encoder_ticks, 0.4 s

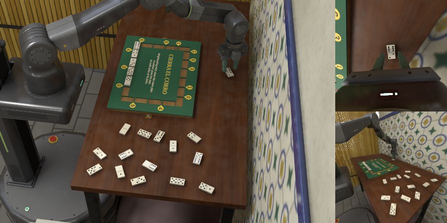R joints -27 78 32 0 70 -90, 743 273 38, -1 0 -100, 90 44 -1, 38. Torso joints 480. Base. Camera 658 -1175 1373, -8 66 -75, 99 13 1
1742,2940,2412,2049,2843,1029,38,480,0,0,2048

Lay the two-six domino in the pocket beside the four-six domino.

1742,2960,2406,2048,2826,1030,38,480,0,0,2048
